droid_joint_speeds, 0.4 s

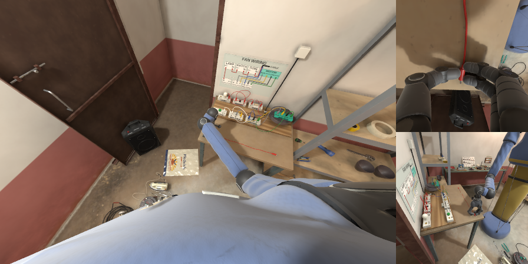R joints 15 7 -28 87 72 -106 162, 703 -138 786, 2 6 -100, -90 43 1, 4, tips 0 -14 160, 15 12 161, -15 13 161. Torso joints 933. Base. Camera 125 -10 1735, 53 -4 -84, -8 -100 0

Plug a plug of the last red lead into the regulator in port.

[0.00, 0.01, -0.01, 0.01, 0.00, -0.02, 0.02, 1.00, 0.000, 0.005, -0.005, 0.000, 0.005, -0.002, 0.000, -0.003, -0.002, 0.000, 0.000, 0.000, 0.000]
